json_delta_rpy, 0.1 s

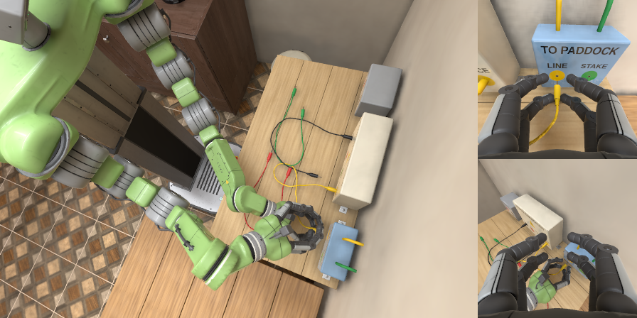R 642 -147 1152, 58 58 -58, 71 -71 0, 31, tips 18 -24 147, 18 24 146, -18 24 146, -18 -24 146. L 667 -149 917, 89 -3 -45, -3 -100 0, 27, tips 18 21 146, 18 -21 146, -18 -12 145, -18 12 145. Base. Camera 629 -198 1847, -28 20 -94, 92 34 -20

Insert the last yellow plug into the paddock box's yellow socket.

{}
